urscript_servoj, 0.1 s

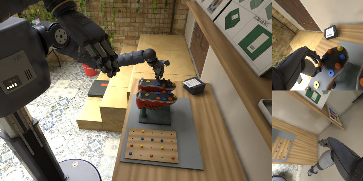R joints 120 10 -78 101 -95 102 -91, 438 55 613, 0 0 -100, 100 0 0, 96, tips 15 -12 123, 21 106 124, 4 106 125, -13 107 122, -28 104 102. L joints 5 42 19 91 6 -92 62, 427 636 223, 0 0 -100, -14 -99 0, 14, tips 14 -31 124, 24 -61 126, 6 -60 125, -10 -41 58, -22 -41 52. Torso joints 875. Base. Camera 718 -269 843, -35 71 -61, 89 45 0
servoj([2.0917, 0.1763, -1.3533, 1.7553, -1.6576, 1.7842, -1.5858]) # right
rq_move(0) # right
set_thumb([0.015, -0.012, 0.123]) # right
set_index([0.021, 0.106, 0.124]) # right
set_middle([0.004, 0.106, 0.125]) # right
set_ring([-0.013, 0.107, 0.122]) # right
set_little([-0.028, 0.104, 0.102]) # right
servoj([0.0798, 0.7401, 0.3250, 1.5923, 0.1013, -1.6034, 1.0876]) # left
rq_move(217) # left
set_thumb([0.014, -0.031, 0.124]) # left
set_index([0.024, -0.061, 0.126]) # left
set_middle([0.006, -0.060, 0.125]) # left
set_ring([-0.010, -0.041, 0.058]) # left
set_little([-0.022, -0.041, 0.052]) # left
set_torso([0.875])
set_base([0.000, 0.000, 0.0000])

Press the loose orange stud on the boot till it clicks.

servoj([0.0744, 0.7441, 0.3354, 1.6267, 0.1063, -1.6352, 1.0845]) # left
rq_move(201) # left
set_thumb([0.014, -0.029, 0.124]) # left
set_index([0.023, -0.065, 0.126]) # left
set_middle([0.006, -0.065, 0.125]) # left
set_ring([-0.010, -0.041, 0.061]) # left
set_little([-0.022, -0.041, 0.054]) # left
set_base([0.000, 0.000, 0.0003])
